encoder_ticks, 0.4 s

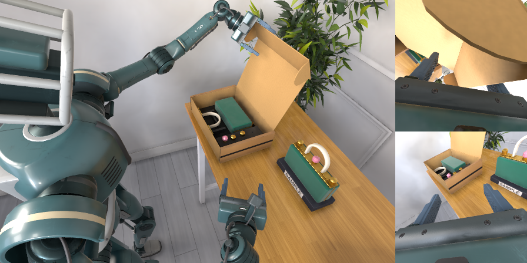R joints 65 69 -75 118 -53 24 -51, 463 -122 199, 38 87 -31, 92 -40 0, 86. L joints 82 37 -26 42 -98 74 69, 710 379 351, 72 -53 -45, 58 9 81, 86. Torso joints 486. Base. Camera 285 -415 777, 12 67 -73, 98 -21 -2
2791,2836,1200,3391,1444,2317,1462,86,2979,2472,1756,2525,928,2893,2838,86,486,0,0,2048

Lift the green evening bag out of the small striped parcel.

2791,2836,1200,3391,1444,2317,1462,86,2965,2531,1762,2676,939,2940,2952,110,486,0,0,2048
